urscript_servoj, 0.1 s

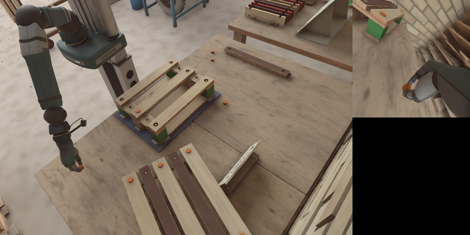R joints -45 55 87 0 0, 519 476 912, 0 1 -100, 71 70 1, 6, tips 15 32 124, 16 62 126, 7 45 64. Torso joints 729. Base. Camera 573 1151 1738, -45 -45 -77, -59 80 -12
servoj([-0.7802, 0.9570, 1.5258, 0.0051, 0.0064])
rq_move(238)
set_thumb([0.015, 0.032, 0.124])
set_index([0.016, 0.062, 0.126])
set_middle([0.007, 0.045, 0.064])
set_torso([0.729])
set_base([0.000, 0.000, 0.0000])

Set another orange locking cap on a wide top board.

servoj([-0.8248, 0.9206, 1.5661, 0.0013, 0.0047])
rq_move(255)
set_thumb([0.016, 0.040, 0.122])
set_index([0.017, 0.055, 0.123])
set_base([0.000, 0.000, -0.0004])
